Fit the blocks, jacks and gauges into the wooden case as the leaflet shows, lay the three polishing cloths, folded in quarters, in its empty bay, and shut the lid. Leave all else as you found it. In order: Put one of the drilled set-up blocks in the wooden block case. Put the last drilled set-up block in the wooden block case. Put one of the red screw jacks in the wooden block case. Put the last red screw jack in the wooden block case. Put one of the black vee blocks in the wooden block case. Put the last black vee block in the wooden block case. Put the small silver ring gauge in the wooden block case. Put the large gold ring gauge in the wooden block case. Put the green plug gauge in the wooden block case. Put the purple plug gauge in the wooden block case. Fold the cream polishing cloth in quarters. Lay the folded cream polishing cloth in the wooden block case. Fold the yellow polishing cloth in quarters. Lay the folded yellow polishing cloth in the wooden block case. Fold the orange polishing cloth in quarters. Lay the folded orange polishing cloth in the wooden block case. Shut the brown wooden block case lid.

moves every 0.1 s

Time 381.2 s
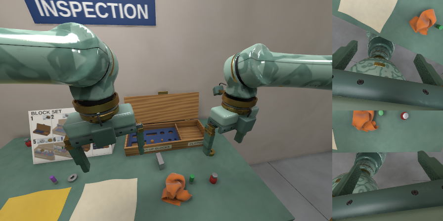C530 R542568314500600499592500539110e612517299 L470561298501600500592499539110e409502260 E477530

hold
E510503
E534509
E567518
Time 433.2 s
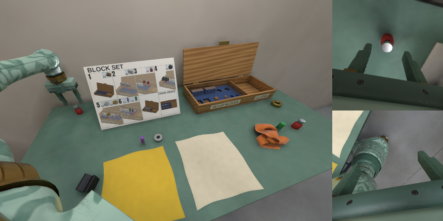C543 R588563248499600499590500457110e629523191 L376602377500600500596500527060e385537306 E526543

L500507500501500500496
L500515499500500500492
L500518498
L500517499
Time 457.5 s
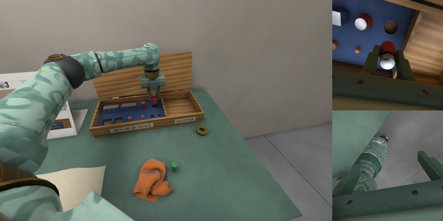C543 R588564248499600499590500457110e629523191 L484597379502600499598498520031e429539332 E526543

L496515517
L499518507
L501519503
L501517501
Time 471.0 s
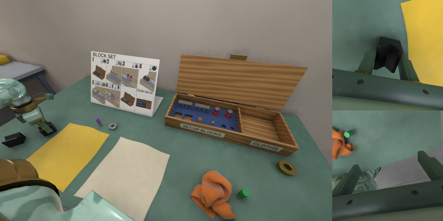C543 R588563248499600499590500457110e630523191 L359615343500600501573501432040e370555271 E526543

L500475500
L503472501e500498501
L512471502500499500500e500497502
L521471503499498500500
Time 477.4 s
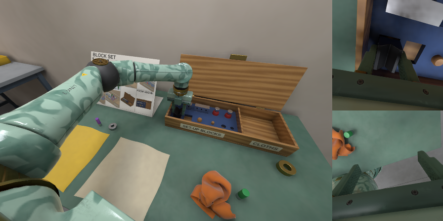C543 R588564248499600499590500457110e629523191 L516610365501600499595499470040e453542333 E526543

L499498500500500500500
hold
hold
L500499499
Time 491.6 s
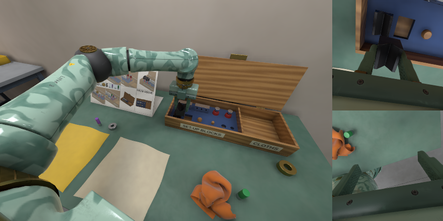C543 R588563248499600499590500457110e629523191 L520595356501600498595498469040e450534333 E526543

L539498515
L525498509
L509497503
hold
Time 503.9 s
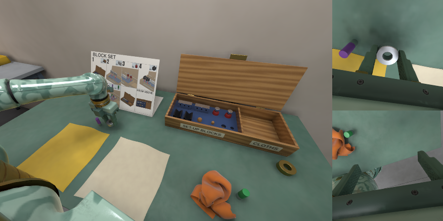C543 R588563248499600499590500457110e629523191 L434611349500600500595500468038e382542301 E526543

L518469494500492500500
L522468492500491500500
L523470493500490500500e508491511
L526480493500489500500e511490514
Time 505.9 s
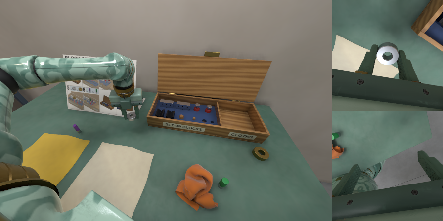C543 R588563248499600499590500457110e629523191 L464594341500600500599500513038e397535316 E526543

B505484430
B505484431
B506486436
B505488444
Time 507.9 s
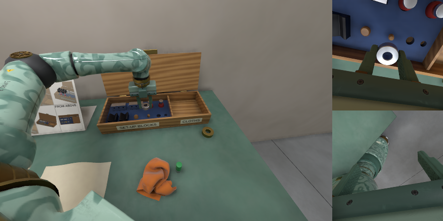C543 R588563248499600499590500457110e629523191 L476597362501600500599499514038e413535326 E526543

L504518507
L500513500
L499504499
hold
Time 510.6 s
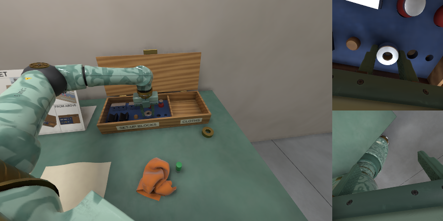C543 R588563248499600499590500457110e629523191 L477612363501600500599499514038e415543328 E526543

L500502500499500500500
hold
hold
L500499499
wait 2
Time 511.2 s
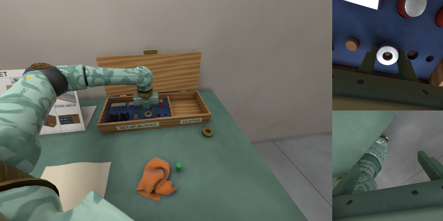C543 R588563248499600499590500457110e629523191 L477612363501600499599499514038e416543328 E526543

L500501499
L500503499501500500500
L500503499
L499503500
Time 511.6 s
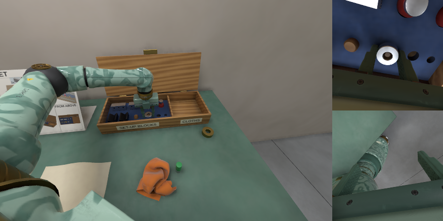C543 R588563248499600499590500457110e629523191 L477614363501600500599499514038e416543328 E526543

hold
hold
hold
L500500499500500500511
hold
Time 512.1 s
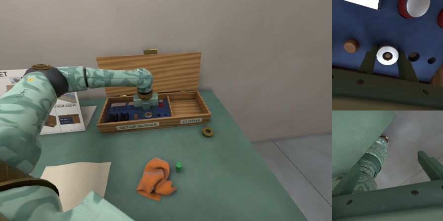C543 R588563248499600499590500457110e629523191 L477614363501600500599499514047e416544328 E526543

hold
hold
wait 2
L500493500
L500487500
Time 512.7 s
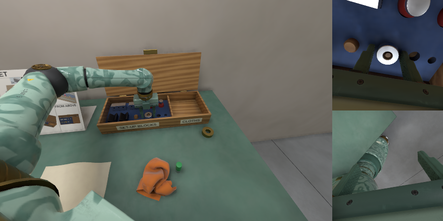C543 R588563248499600499590500457110e629523191 L477613363501600500599499514049e416543328 E526543

L500484500
L500484500
L499484501
L501484499500500500503
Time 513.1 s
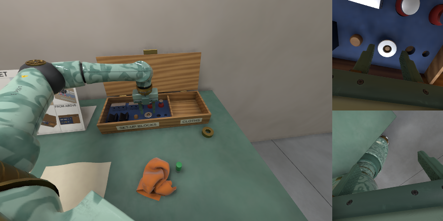C543 R588563248499600499590500457110e629523191 L477607363502600500599499514049e415540328 E526543

L508483496
L515482492500500500503
L518483491
L520484490500501500504
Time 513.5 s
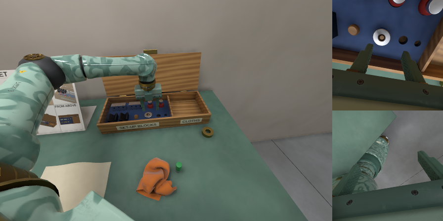C543 R588563248499600499590500457110e629523191 L482599361501600500599499514055e418537329 E526543

L528489489500507500500
L537496487500512500504
L541500486500514501500
L541500486500515500504
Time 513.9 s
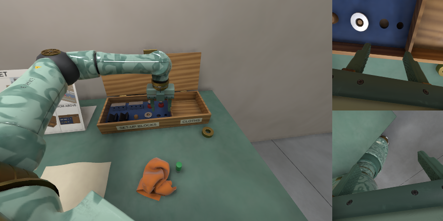C543 R588563248499600499590500457110e629523191 L497597355500600500600500499063e429535332 E526543

L540499486500515500500
L540499487500515500505
L540499487500515500500
L540499486500515500504
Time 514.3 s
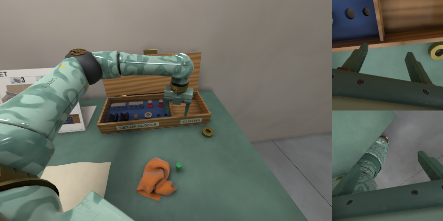C543 R588563248499600499590500457110e629523191 L514597350500600500597500476072e445536333 E526543

L541499486500515499500
L541500486500515499504
L540500486501515500500
L540500487501514500500
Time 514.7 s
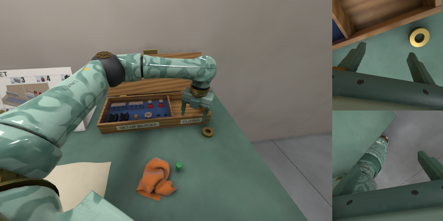C543 R588563248499600499590500457110e629523191 L532597344499600500589500455080e462537332 E526543

L536505490500509499500
L532511493500505499500
L529514496501503500500
L527513496501502500500
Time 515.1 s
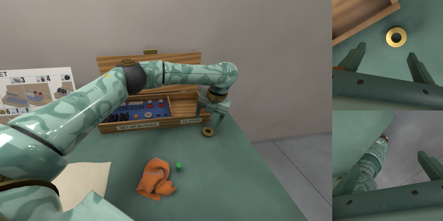C543 R588563248499600499590500457110e629523191 L547601340499600500584500446080e477541327 E526543

L517508497
hold
hold
hold
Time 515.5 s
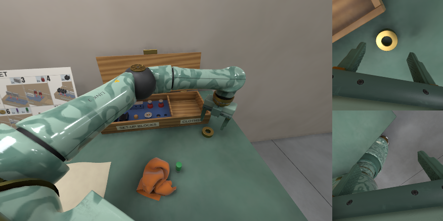C543 R588563248499600499590500457110e629523191 L551603340499600500584501445080e481542324 E526543

hold
hold
L500509500500500499497
L499517501500500499494
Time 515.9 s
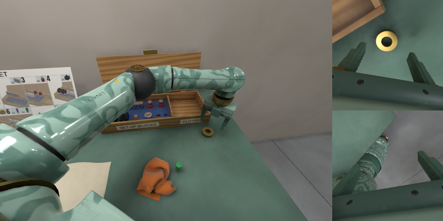C543 R588563248499600499590500457110e629523191 L551604340500600500584500445080e481544325 E526543

L499521501
L499521500
L499519499
L499517500500500500496
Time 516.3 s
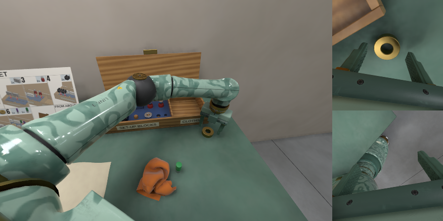C543 R588563248499600499590500457110e629523191 L551613340500600500584500445074e481549324 E526543

L500516500
L500516500
L499509500
hold
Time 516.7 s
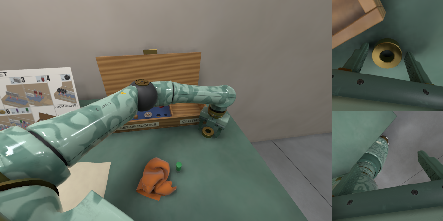C543 R588563248499600499590500457110e629523191 L551619340500600500584500445070e482553323 E526543

hold
L500500499500500500460
L500500500500500500460
L500500500500500500460
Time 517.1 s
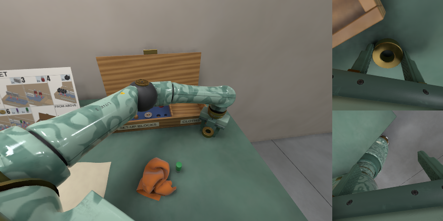C543 R588563248499600499590500457110e629523191 L551619340500600500584500445053e482553323 E526543

L500500500500500500490
L500500500500500500490
L500500499500500500490
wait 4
L500490500
L500480500
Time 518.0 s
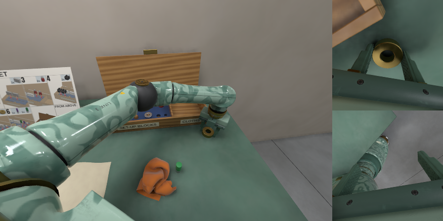C543 R588563248499600499590500457110e629523191 L551618340500600500584500445053e482552323 E526543

L499474500
L498474500
L492472502e491480506
L486468503
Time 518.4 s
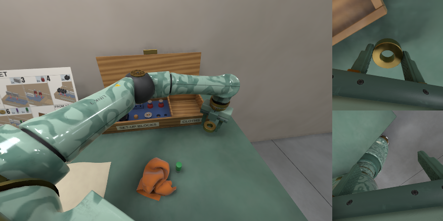C543 R588563248499600499590500457110e629523191 L550607340500600500584500445053e479545325 E526543

L482467504
L479469504
L469480506500502500500
L457492510500503500500
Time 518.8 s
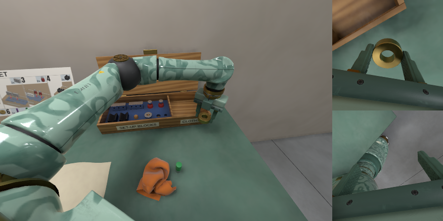C543 R588563248499600499590500457110e629523191 L540596342501600501583500444053e468538330 E526543

L450499512499504500500
L449500512499505500500
L450499511499505501500
L450499511500504501500
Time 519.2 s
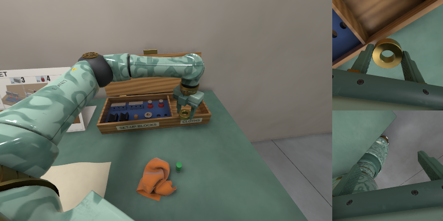C543 R588563248499600499590500457110e629523191 L519596347501600500579499439053e448538333 E526543

L450499511500504500500
L449500511499505500500
L449500511499505501500
L450499511500505501500
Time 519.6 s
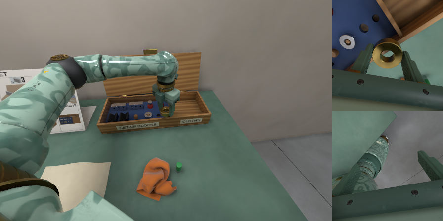C543 R588563248499600499590500457110e629523191 L498596352501600500575499434053e428539332 E526543

L450499512500505500500
L450499512500504500500
L449499511500504501500
L452500510499504501500
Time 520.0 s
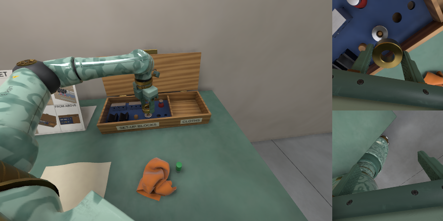C543 R588563248499600499590500457110e629523191 L476596357501600500570500429053e411540326 E526543

L463505507499503500500
L475511505
L482514503
L484512503
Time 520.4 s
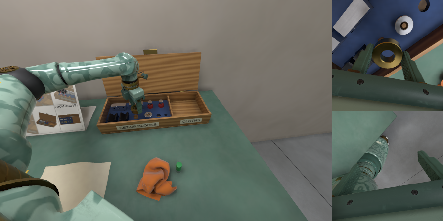C543 R588563248499600499590500457110e629523191 L464600360501600500568499427053e403543321 E526543

L489506501
L496501500
hold
hold
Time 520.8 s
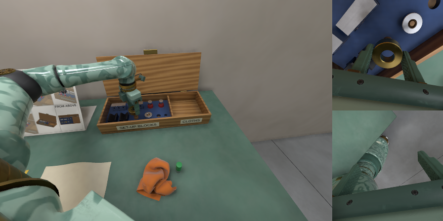C543 R588563248499600499590500457110e629523191 L461602361501600500568499427053e401543320 E526543

hold
hold
L500502500
L501505501
L501507501500500501500
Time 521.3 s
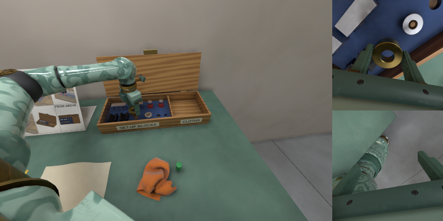C543 R588563248499600499590500457110e629523191 L461604361501600500568499427053e401544320 E526543

L501507500
L500507500
L499507500
L499507499
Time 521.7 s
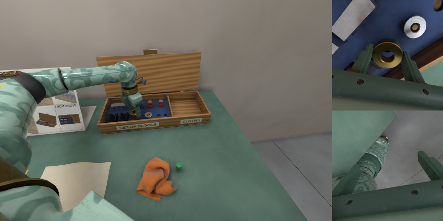C543 R588563248499600499590500457110e629523191 L461607361500600500568500427053e402545321 E526543

L500506499
L500503499
hold
hold
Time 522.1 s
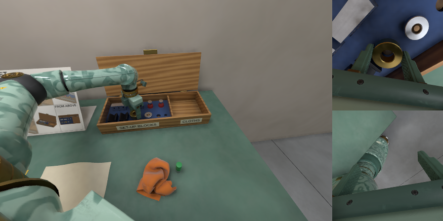C543 R588563248499600499590500457110e629523191 L461609361500600500568500427053e402546321 E526543

L500500500
L500502500500500499500
L500503499
L500503499
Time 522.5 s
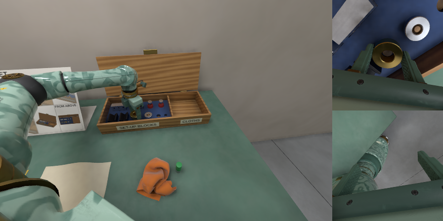C543 R588563248499600499590500457110e629523191 L461611361501600500568499427053e402547320 E526543

L500503500
L500503500
hold
hold
hold
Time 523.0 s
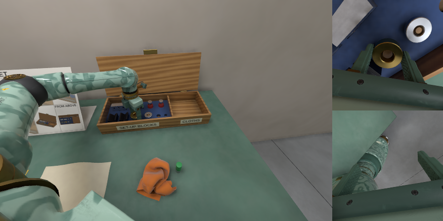C543 R588563248499600499590500457110e629523191 L461612361501600500568499427053e402547321 E526543

L500500499
L500502499
L500503499499501501500
L499503499
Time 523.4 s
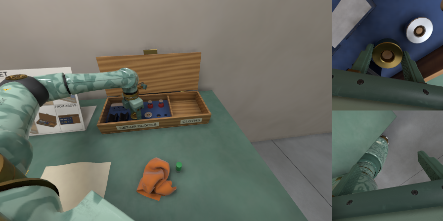C543 R588563248499600499590500457110e629523191 L461613361500600499568499426053e403548321 E526543

hold
hold
hold
L500502499500500500510
L500501499500500500509
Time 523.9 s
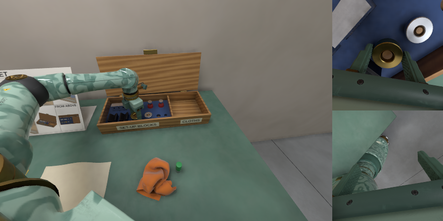C543 R588563248499600499590500457110e629523191 L461614361500600500568500426064e403548321 E526543

hold
hold
hold
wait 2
L500492500
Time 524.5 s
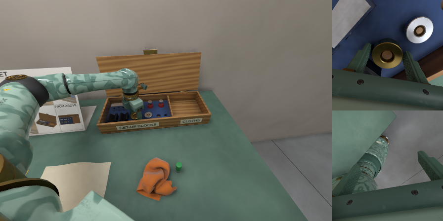C543 R588563248499600499590500457110e629523191 L461614361500600499568500426062e403548321 E526543

L500484500
L500481500
L499482500
L499482500
